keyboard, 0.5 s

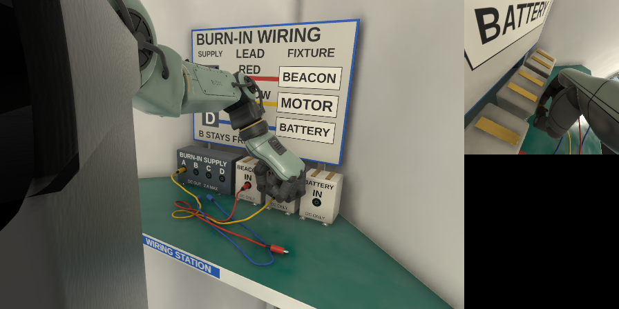R 111 290 614, -4 98 19, 83 14 -54, 1, tips 22 39 128, 25 62 130, 9 54 75, -14 52 67. Base. Camera 327, 1 28 96, 100 -2 0

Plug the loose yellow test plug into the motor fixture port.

> d4 w6 x1 thumb 1 10 -6 index 2 -9 -8 middle 0 0 1 ring 0 0 1
